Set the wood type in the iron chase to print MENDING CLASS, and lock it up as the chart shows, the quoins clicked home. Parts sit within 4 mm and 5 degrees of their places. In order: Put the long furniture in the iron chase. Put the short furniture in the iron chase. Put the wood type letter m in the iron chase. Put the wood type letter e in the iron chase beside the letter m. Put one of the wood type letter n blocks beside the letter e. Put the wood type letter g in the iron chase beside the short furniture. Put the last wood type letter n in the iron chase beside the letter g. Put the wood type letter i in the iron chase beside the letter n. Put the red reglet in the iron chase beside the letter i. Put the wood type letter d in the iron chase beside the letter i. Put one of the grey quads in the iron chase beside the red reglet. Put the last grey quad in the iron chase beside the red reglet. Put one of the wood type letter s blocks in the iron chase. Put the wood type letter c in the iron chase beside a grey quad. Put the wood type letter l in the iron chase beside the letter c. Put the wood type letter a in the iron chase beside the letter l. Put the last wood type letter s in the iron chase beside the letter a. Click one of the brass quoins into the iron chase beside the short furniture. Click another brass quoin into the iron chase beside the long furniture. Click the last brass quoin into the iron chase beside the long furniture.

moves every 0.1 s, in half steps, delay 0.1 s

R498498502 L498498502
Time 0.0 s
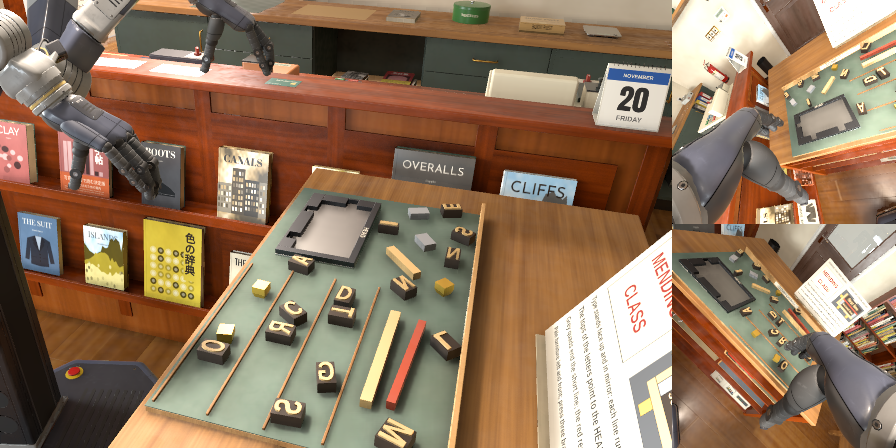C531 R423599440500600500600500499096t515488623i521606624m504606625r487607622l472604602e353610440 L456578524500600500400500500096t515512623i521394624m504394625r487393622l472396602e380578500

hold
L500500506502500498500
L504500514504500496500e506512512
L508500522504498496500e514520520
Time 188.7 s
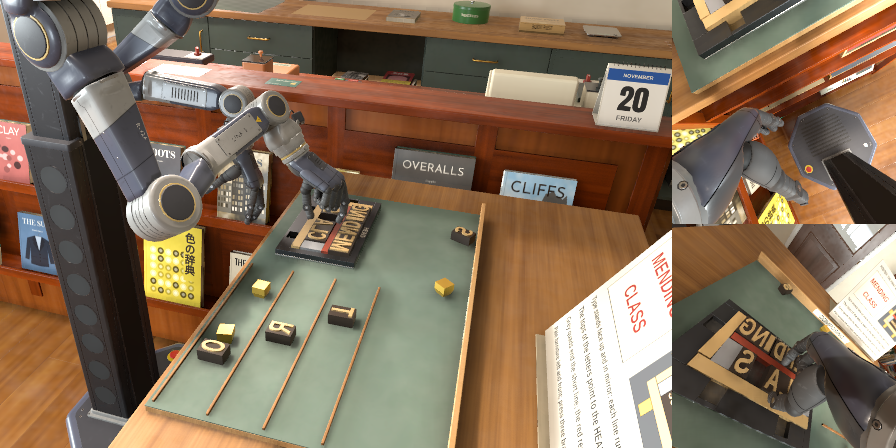C531 R501646504501600494597497476031t515516624i515577626m507545563r490543556l478542551e437613445 L443664545444583492418446519096t515512623i521394624m504394625r487393622l472396602e375603567

R555482417502476500500m500499508r500498507l500499504
R564486403502472500500m500500506r500500504l501499503
R564488401502470500500m500500504r500500503
R566490401502470498500r500500502l501500502e487466438
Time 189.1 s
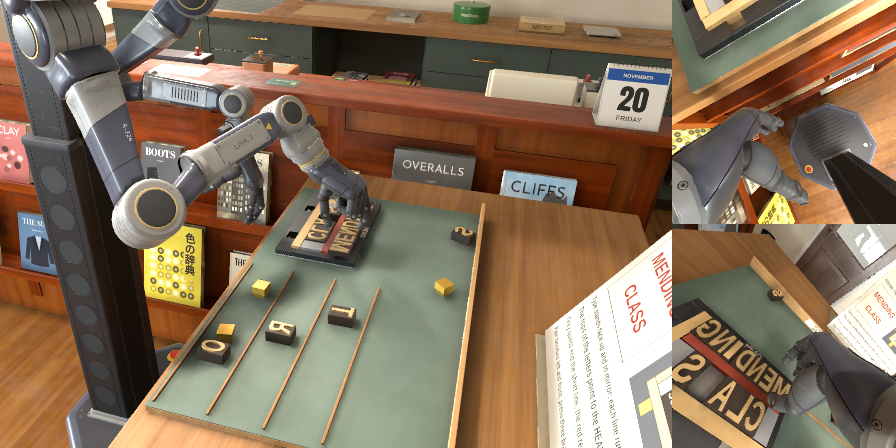C531 R513642486502600496600498494031t515515624i515578625m507544572r490541562l478540556e433608431 L443664544444583492418446519096t515512623i521394624m504394625r487393622l472396602e375603567

R566492401502470498500r500499503l500500502e495458442
R566496401502470500500m499500501r500500502e503456450
R566498401502470500500r500500502l500500502e513454460
R566498401502470498500r500500501
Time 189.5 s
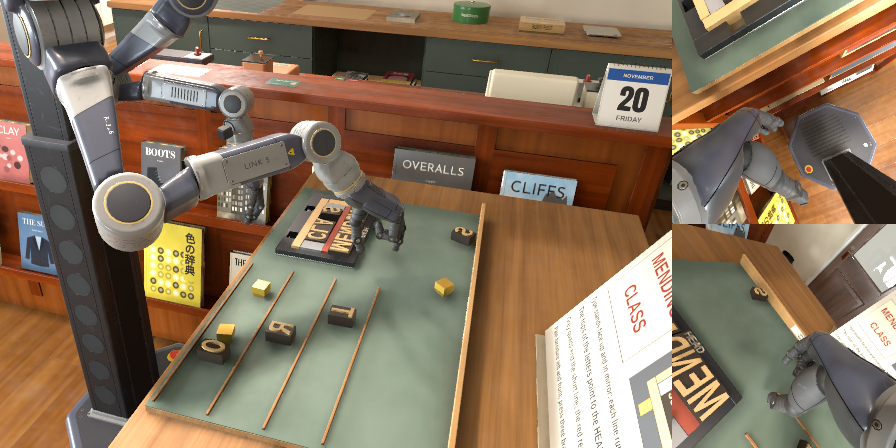C531 R528641464502600498599498517031t515515624i515578626m506544574r490540565l478539558e435598420 L443664544444583492418446519096t515512623i521394624m504394625r487393622l472396602e374603567

R566500401502472498500
R565504407502472500500
R561506415502474500500
R545510437502480498500
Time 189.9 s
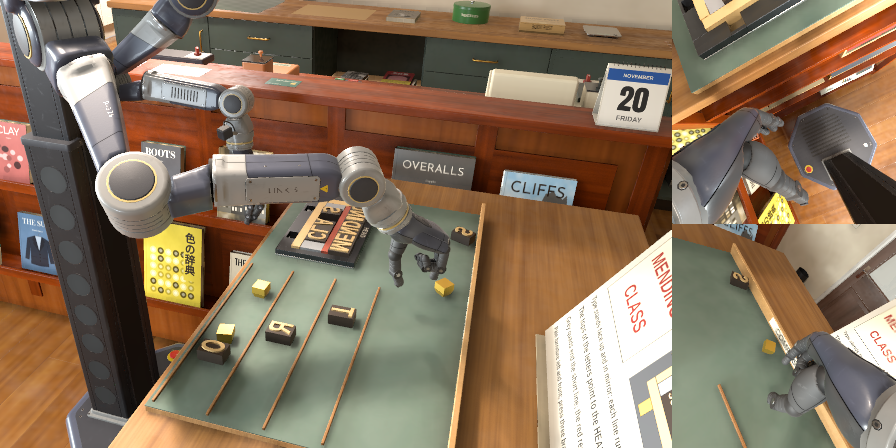C531 R543642442502600500593498537031t515515624i515578626m506544574r490540566l478539559e444589420 L443664544444583492418446519096t515512623i521394624m504394625r487393622l472396602e374603567

R525516462500486498500
R510512482
hold
hold
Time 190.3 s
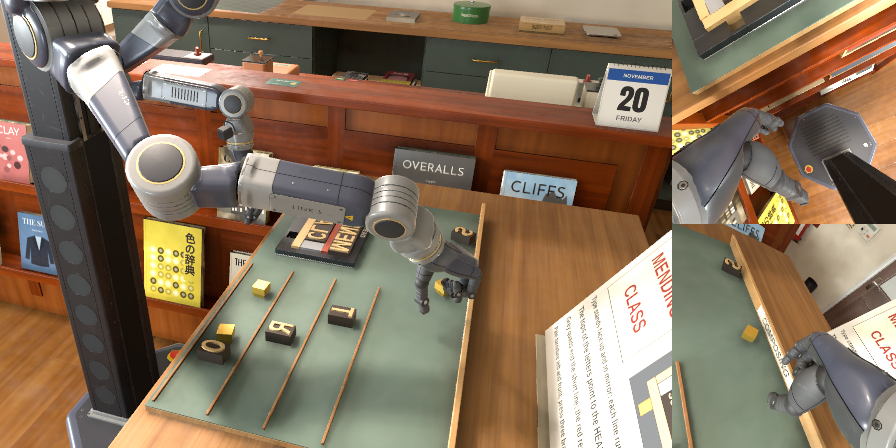C531 R549645434503600501589497545031t515515624i515578626m506544574r490540566l478539559e448587423 L443664544444583492418446519096t515512623i521394624m504394625r487393622l472396602e374603567

hold
hold
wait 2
R498498504
hold
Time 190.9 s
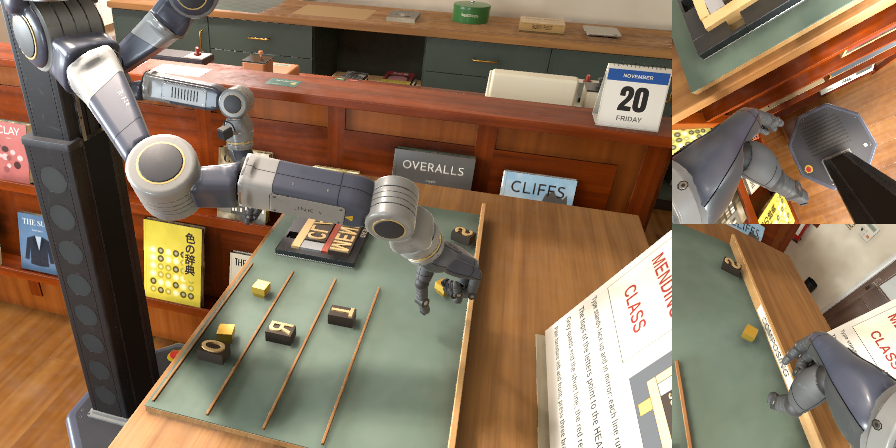C531 R549645434503600501589497545031t515515624i515578626m506544574r490540566l478539559e448587423 L443664544444583492418446519096t515512623i521394624m504394625r487393622l472396602e374603567

hold
hold
B500500503
B500500514
B500500529
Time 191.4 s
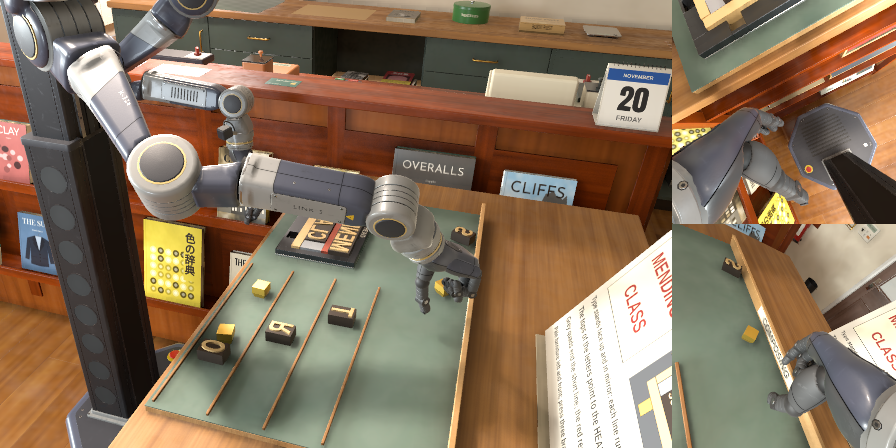C531 R550645437503600501589497546031t515515624i515578626m506544574r490540566l478539559e450587424 L443664545444583491418446517096t515512623i521394624m504394625r487393622l472396602e374603567

R498498504 B500499544
B501499556
B501499564
B500499568
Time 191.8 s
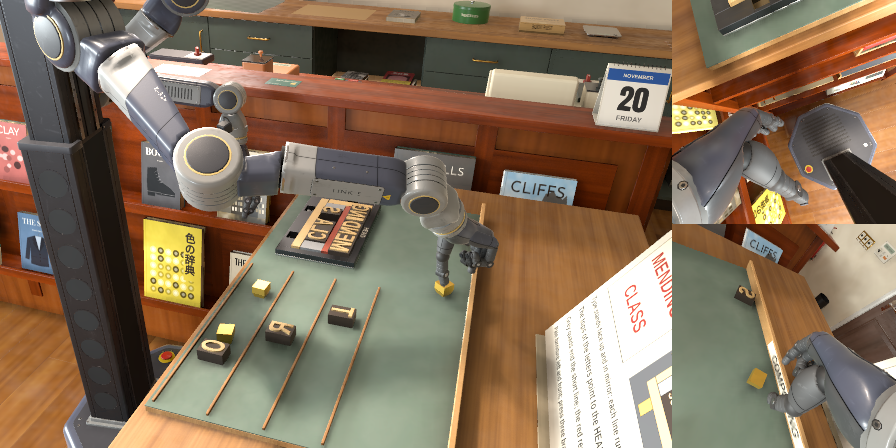C531 R562645463503600501580497560031t515515624i515578626m506544574r490540566l478539559e466587433 L439664552446583482416446504096t515512623i521394624m504394625r487393622l472396602e367603562

B500499567
B501499562
B501499553
B500499540
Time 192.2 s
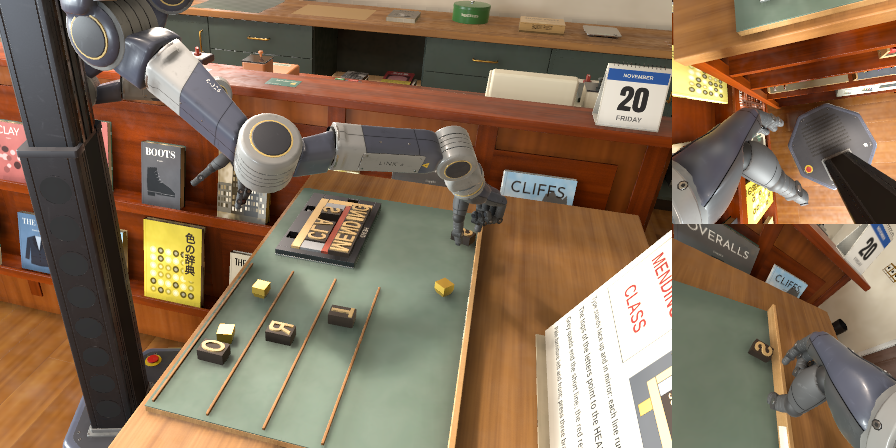C531 R571645495502600502567497574031t515515624i515578626m506544574r490540566l478539559e482587448 L433664560451583472417446488096t515512623i521394624m504394625r487393622l472396602e361603556

B500500525
hold
hold
hold
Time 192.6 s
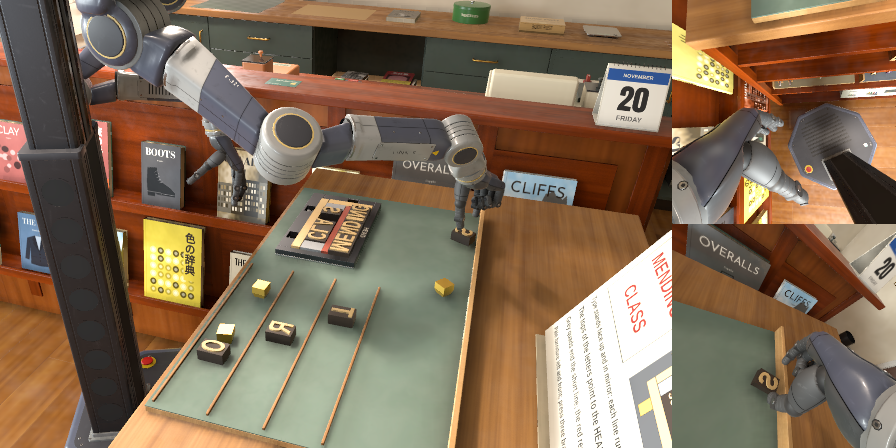C531 R572645503502600502564497577031t515515624i515578626m506544574r490540566l478539559e485587452 L432664561452583470417446484096t515512623i521394624m504394625r487393622l472396602e359603554

hold
hold
R498500502t500501500i500499500
R494510504t500505500i500495500
R490520506
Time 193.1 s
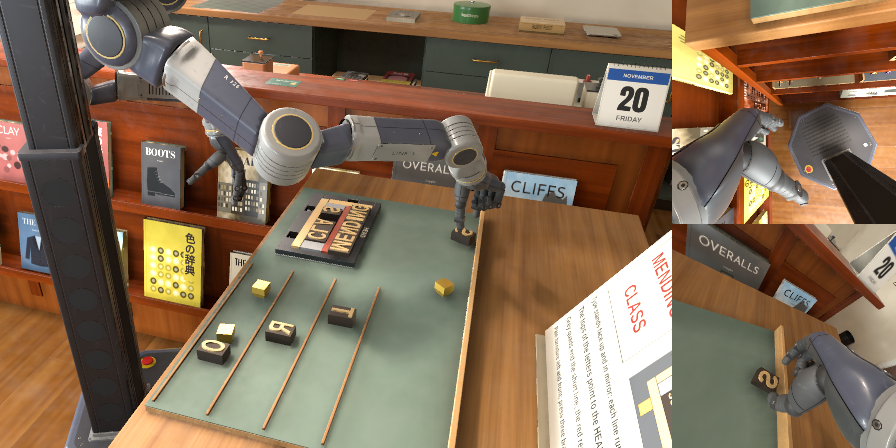C531 R572645503502600502564497577030t515516624i515578626m506544574r490540566l478539559e485588452 L432664561452583470417446484096t515512623i521394624m504394625r487393622l472396602e359603554

R492524504t500505500i500495500
R496522500500500500500t500501500
R498520500t500505499i501493499m500500499r500500499l501500499
R498518500t499500500i500498500m501500500r499500500l500500501
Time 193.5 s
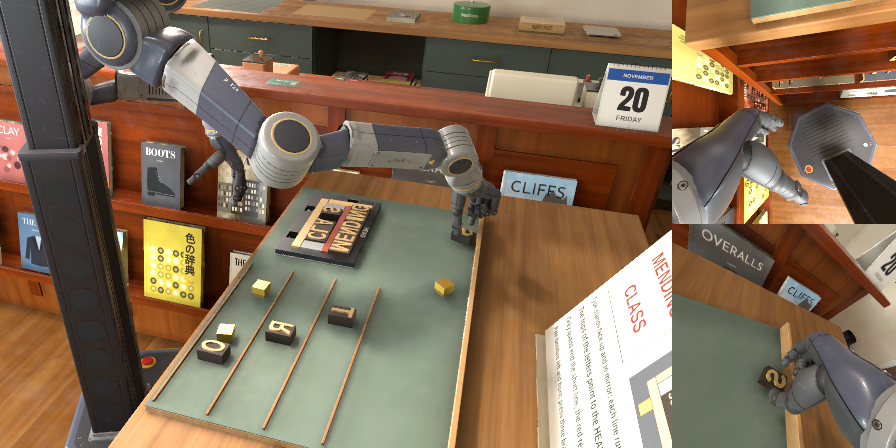C531 R571651503502600502564497577023t516520624i515573626m506544574r490540566l478539559e484590454 L432664561452583470417446484096t515512623i521394624m504394625r487393622l472396602e359603554

R498510500t500505499i500494499m500500499r500500499l501500500
Rt499499500i499502500m500500501r500500501l500500501
hold
Rt500498501
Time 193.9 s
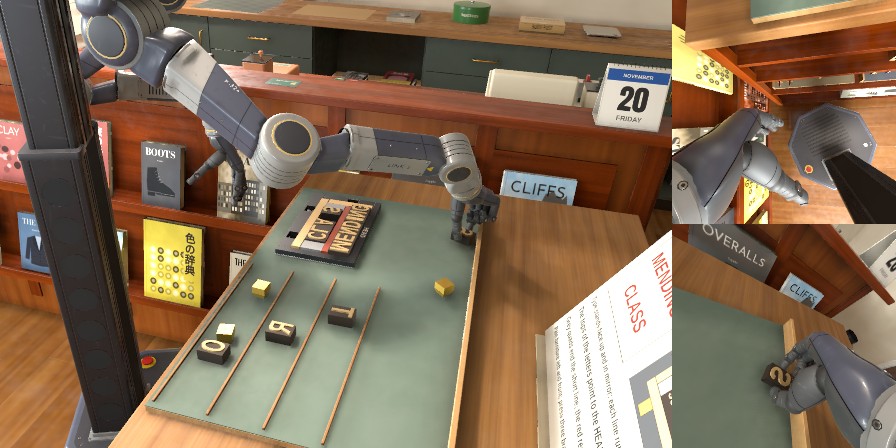C531 R571653504502600502564497577018t515523624i515569625m506543574r490540566l479539559e484590454 L432664561452583470417446484096t515512623i521394624m504394625r487393622l472396602e359603554

hold
Ri500501500
hold
R498496502
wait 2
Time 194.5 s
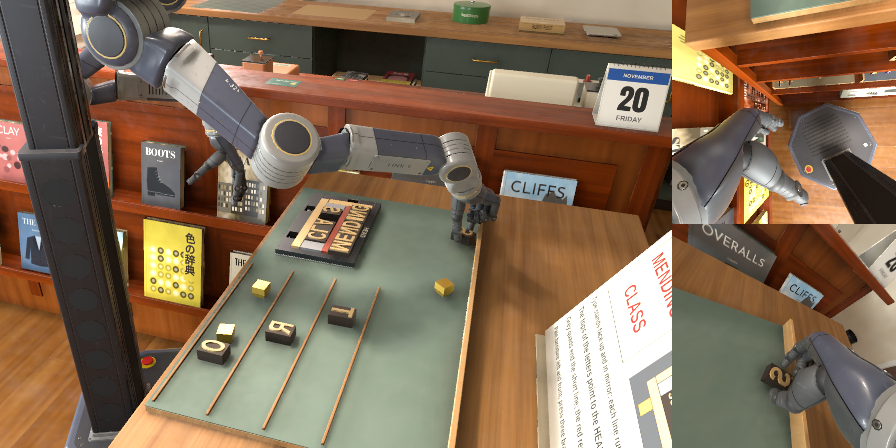C531 R571652504502600502564497577021t515521625i515572625m506543574r490540566l479539560e484590454 L432664561452583470417446484096t515512623i521394624m504394625r487393622l472396602e359603554

hold
Rt500506500i500496500
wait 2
Rt500505500i500496500
Rt500505500i500496500
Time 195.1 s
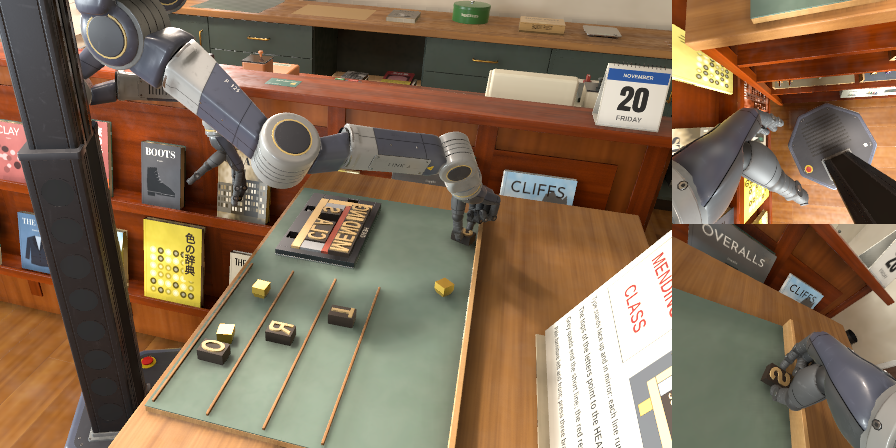C531 R571652504502600502564497577014t515527625i515568625m506543574r490540566l479539560e484590454 L432664561452583470417446484096t515512623i521394624m504394625r487393622l472396602e359603554

Rt500502500
Rt500503499i500497499r500500499
R498500500t501508498i501493498m500500497r500500497l500500498
Rt501512496i501490497
Rm500500497r500500497l501500497
R498494500i501489498m500500497r500500497
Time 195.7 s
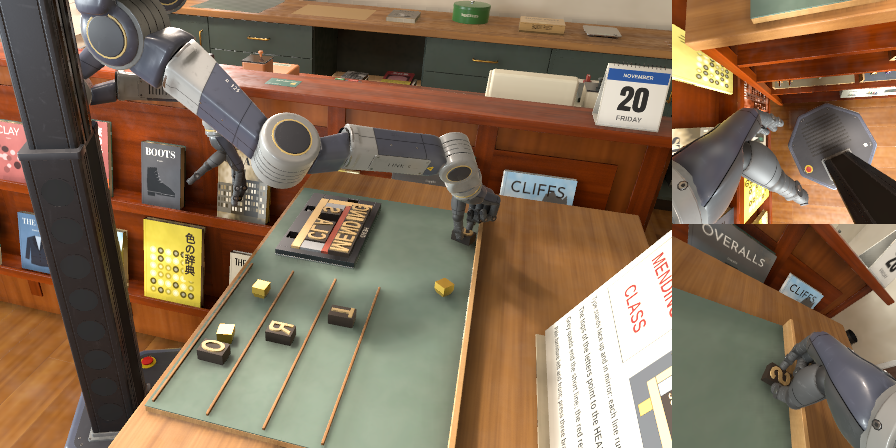C531 R571652504502600502564497577011t515530624i515567625m506544571r490540563l479539557e484590454 L432664561452583470417446484096t515512623i521394624m504394625r487393622l472396602e359603554

R498484500i501489497m500500497r500500497l501501498
R498474500m500500497r500500497l501500498
R496464502m500500497r500500497l500500498
R492464502
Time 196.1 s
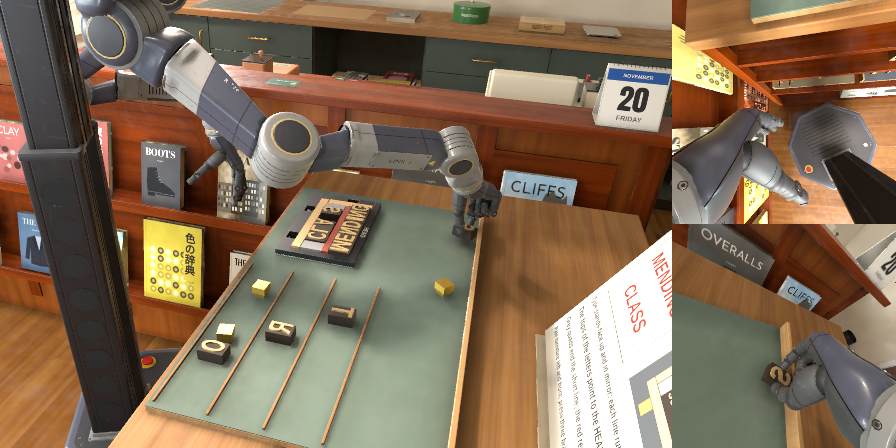C531 R571648504502600502564497577011t515529624i515566625m506544568r490540560l479540555e484589452 L432664561452583470417446484096t515512623i521394624m504394625r487393622l472396602e359603554

R486472502m500500497r500501497l500500498
R480484506
R478500506500498500500m500500497l500501498
R482514506
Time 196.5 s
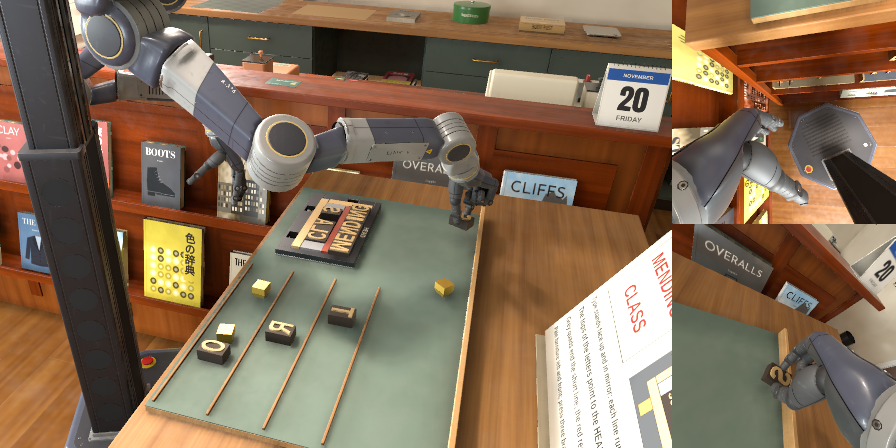C531 R568644505502600502563497577011t515529624i515566625m506544565r490541558l479540553e482590449 L432664561452583470417446484096t515512623i521394624m504394625r487393622l472396602e359603554

R490526502m500501498r499501499e496506502
R496530500e500504506
R498528500t500511497m500501499l500501499
R498520500r500501499
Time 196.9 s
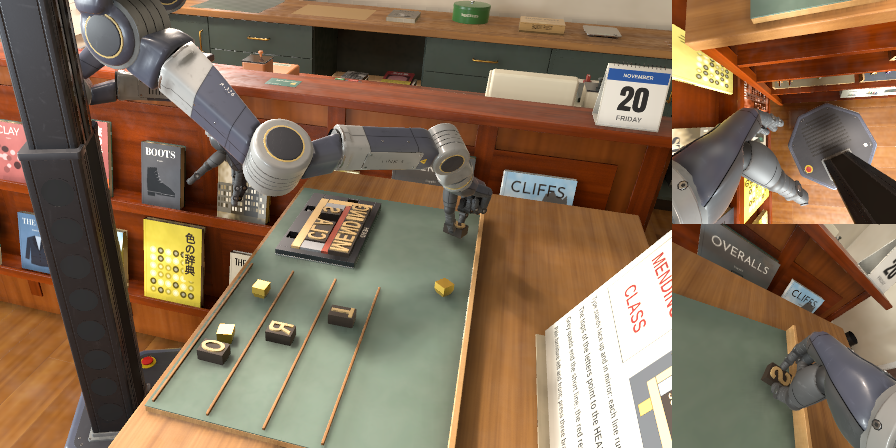C531 R567651505502600502563497578011t515529624i515566625m506545563r490542557l478541552e482591450 L432664561452583470417446484096t515512623i521394624m504394625r487393622l472396602e359603554

R498508502
R498502502
hold
hold
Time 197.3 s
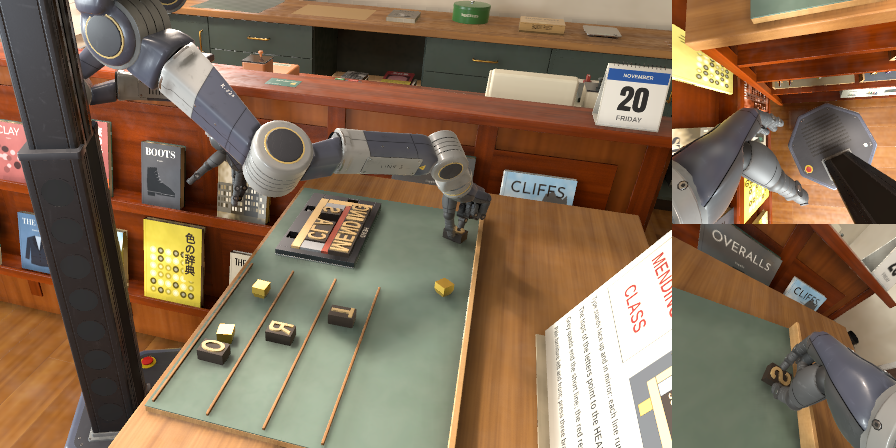C531 R567652505502600502563497578011t515529624i515566625m506545562r490542556l478542551e482592451 L432664561452583470417446484096t515512623i521394624m504394625r487393622l472396602e359603554

hold
Rt500505499i501495499
R498500500t501500500i500499500
Rt500498500i500501500
R496496502t500497500i500503500
R496478502t500497500i500504500
R498462500500502500500t500492500i500508500m500499503r500499502l500499501
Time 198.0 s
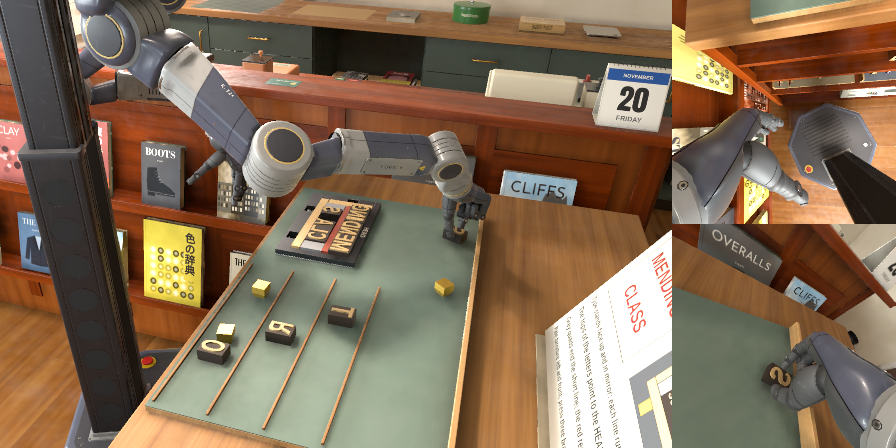C531 R567652505502600502563497578015t515526624i515569625m506545562r490542556l478542551e481592450 L432664561452583470417446484096t515512623i521394624m504394625r487393622l472396602e359603554

R498460500500510500500t500489500i500509500m500499507r500497503l500500503
R498470500500522500500t500490500m500498507r500498506l500499503
R498480500500542502500i500504500m500499507l501498506
R496486500500560502500m500500505
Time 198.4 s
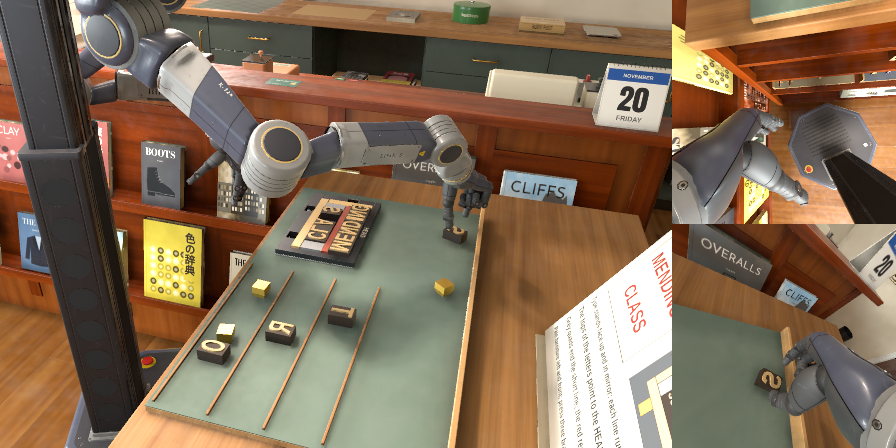C531 R567644505502600502572497569030t515516624i515578625m506543569r490540560l478541554e480591446 L432664561452583470417446484096t515512623i521394624m504394625r487393622l472396602e359603554

R496490502500570500500m500501504r500500502l500500503e496502492
R496492504500574500500r500500502l500500502
R498494502500576500500r500500502
R498496502500576500500r500500502
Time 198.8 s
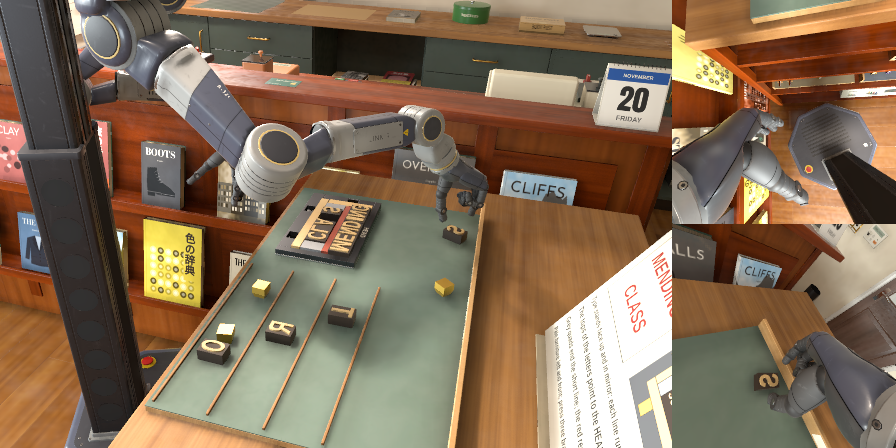C531 R566643505502600501597498523032t515514624i515579625m506544574r490540564l478540558e480592448 L432664561452583470417446484096t515512623i521394624m504394625r487393622l472396602e359603554

R498500502500576500500r500500502l501500501
R496506502498576500500e523496560
R496508502498574500500
R498510500498568500500
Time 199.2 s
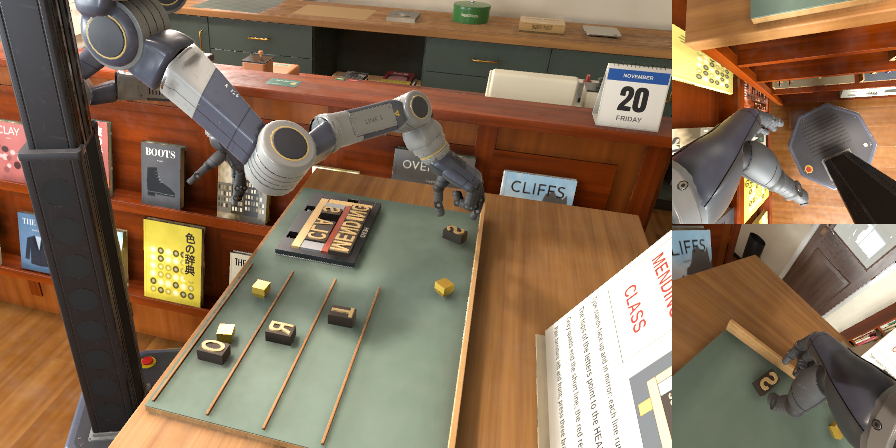C531 R567643505503600499594497467032t515514624i515579625m506544574r490540566l479539560e484592460 L432664561452583470417446484096t515512623i521394624m504394625r487393622l472396602e359603554

R498518500500550500500
R496520502500532500500
R496512500
hold
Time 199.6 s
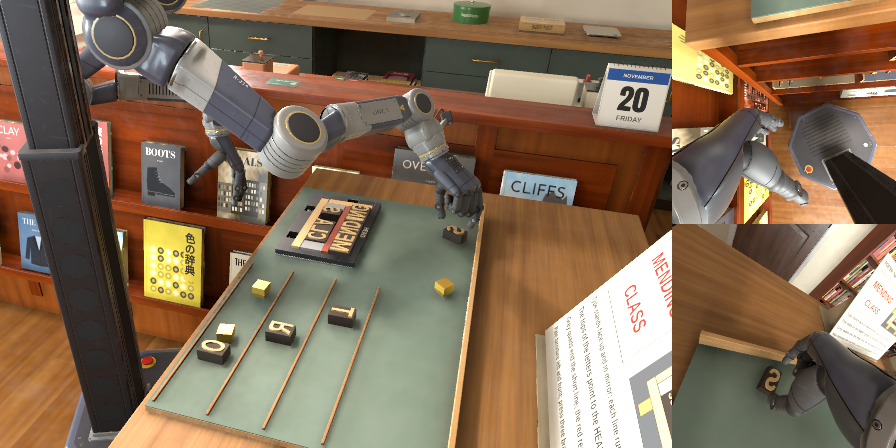C531 R566647505502600498578497438032t515514624i515579625m506544574r490540566l479539560e486592468 L432664561452583470417446484096t515512623i521394624m504394625r487393622l472396602e359603554

R498500498
hold
hold
R498498500500502500500
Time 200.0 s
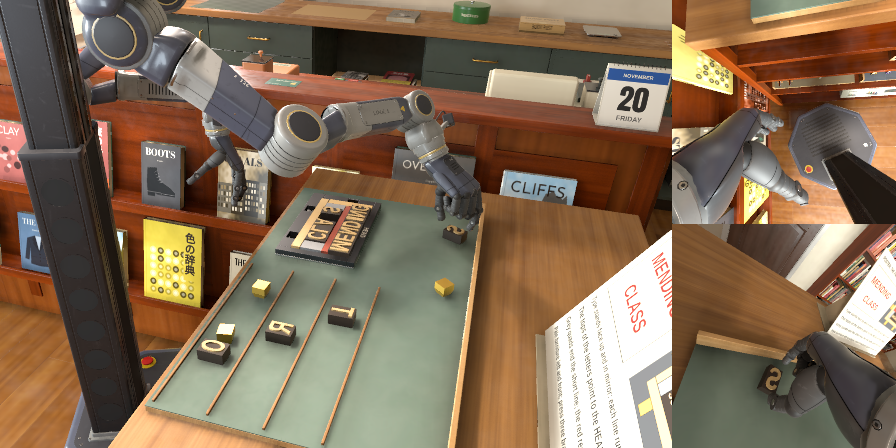C531 R566647505502600498578497438032t515514624i515579625m506544574r490540566l479539560e486592468 L432664561452583470417446484096t515512623i521394624m504394625r487393622l472396602e359603554

R498506500
R500518502
R502526502
R500522500
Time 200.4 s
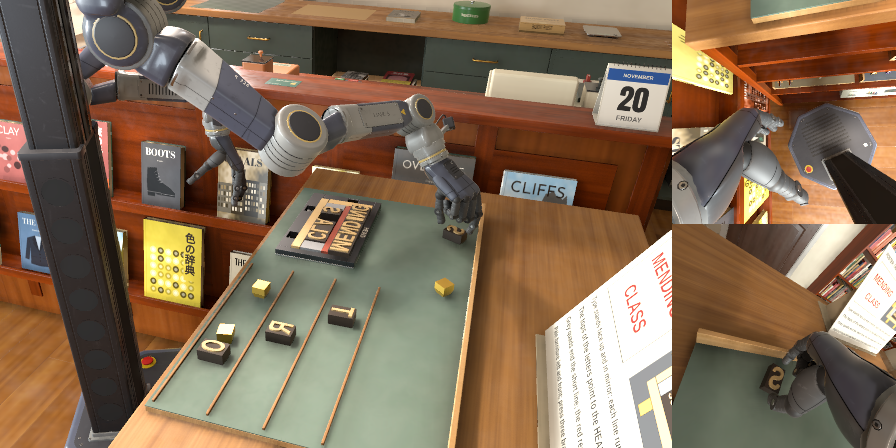C531 R567651505502600498578497437032t515514624i515579625m506544574r490540566l479539560e486592470 L432664561452583470417446484096t515512623i521394624m504394625r487393622l472396602e359603554

R498512500
R498504500
hold
hold
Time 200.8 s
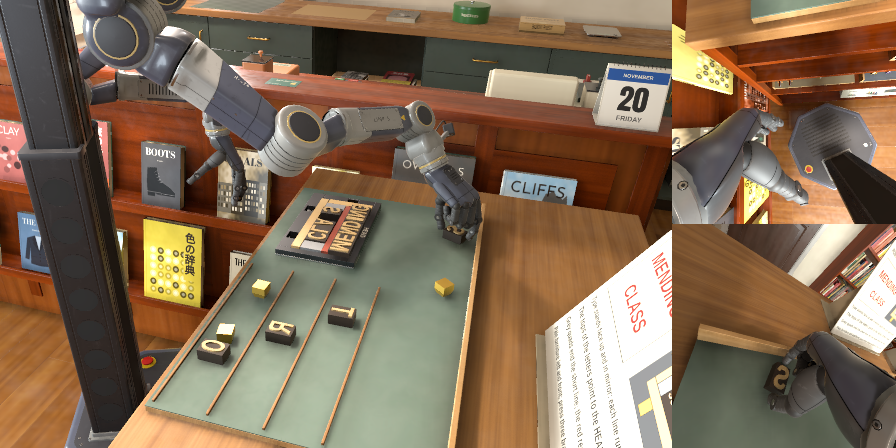C531 R567653505502600498578497437032t515514624i515579625m506544574r490540566l479539560e486593471 L432664561452583470417446484096t515512623i521394624m504394625r487393622l472396602e359603554

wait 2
Rt500505500i500495500
hold
Rt500505500i500495500
Rt500504500i500495500
Rt500504500
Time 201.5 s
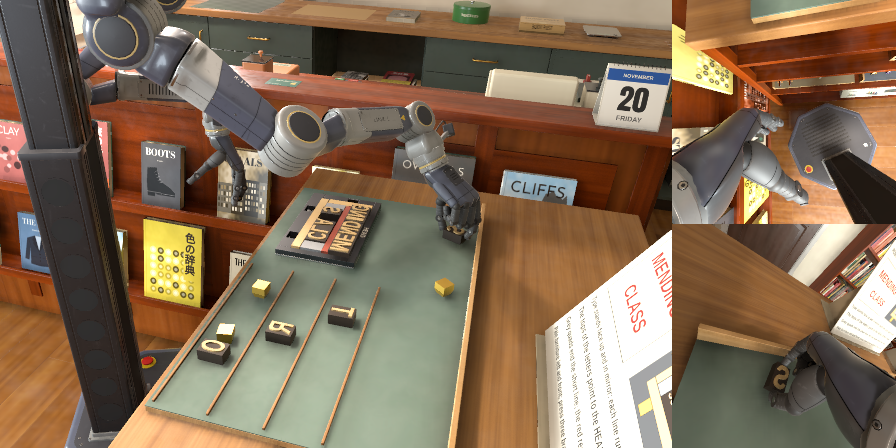C531 R567653505502600498578497437025t515519624i515574625m506544574r490540566l479539560e486593471 L432664561452583470417446484096t515512623i521394624m504394625r487393622l472396602e359603554

Rt500501500i500498500
Rt501505499i501494499m500500499r500500499l500500499
Rt501510498i502490498m500500497r500500497l500500497
R498494500t501511498i502489498
R498484500t500512498i501488498m500500497r500500497
R498474500m500500497r500500497l501501498e508488492
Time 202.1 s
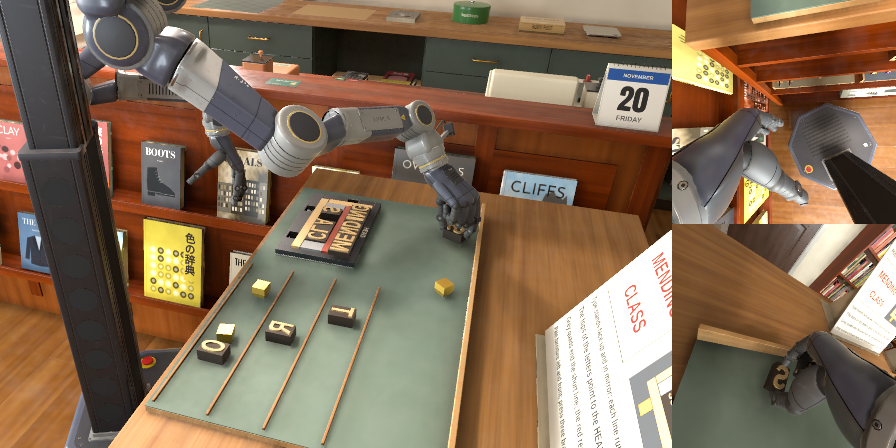C531 R567651505502600498578497437023t515520624i516572625m506544571r490540563l479539557e486593470 L432664561452583470417446484096t515512623i521394624m504394625r487393622l472396602e359603554

R498464500t501511498m500500497l501501498
R494464500498494500500m500500497r500500497l501501498
R486472502498484500500m500500497r500501497l500500498
R476480502500464500500
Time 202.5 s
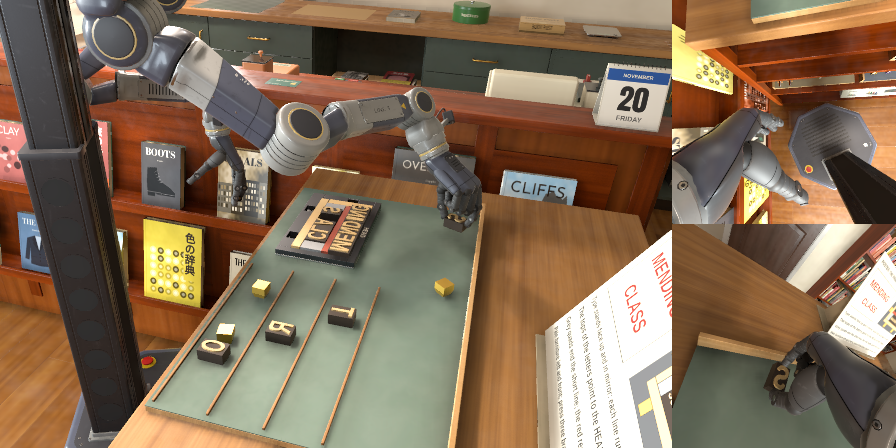C531 R566645505502600498581497441023t515520624i515572625m506544567r490540559l479540554e486591466 L432664561452583470417446484096t515512623i521394624m504394625r487393622l472396602e359603554

R462486503500442502500m500500497r500501498l500500498
R450488503500428500500e459524415
R446490505502422500500e455518415
R446492507502420500500m500501498r500501498l500501498e455510425
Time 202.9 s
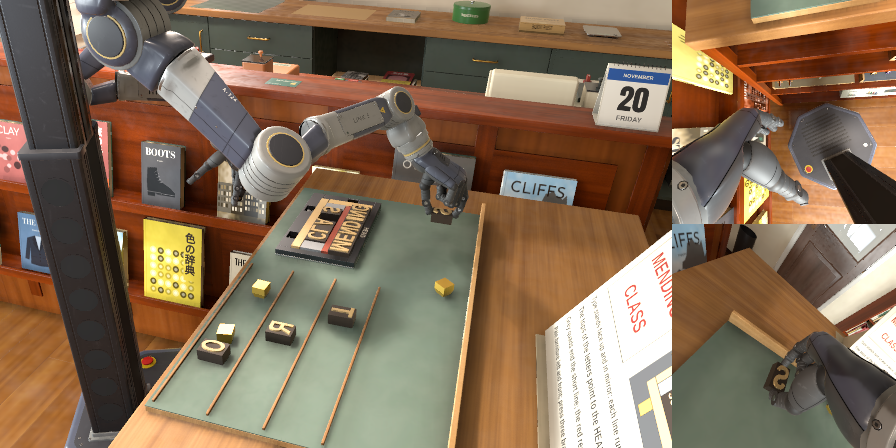C531 R556642506503600499599497489023t515520624i515572625m506544564r490541558l479540553e478596449 L432664561452583470417446484096t515512623i521394624m504394625r487393622l472396602e359603554

R448492509500420500500e457502433
R448494507500418500500e465492439
R448496507500418502500r499502499e475482444
R448494507502420502500e483474452
